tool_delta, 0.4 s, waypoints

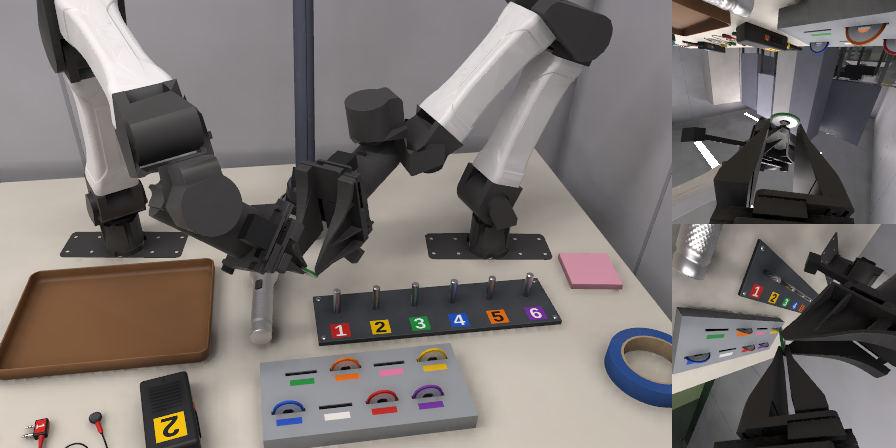R -51 477 583, 76 63 13, 37 -60 71, 6. L -37 484 599, -54 12 -83, 83 -8 -55, 36. Camera 627, 0 58 81, 100 1 0

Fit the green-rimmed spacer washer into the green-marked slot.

R500500500500500501494 L500500500500500500515
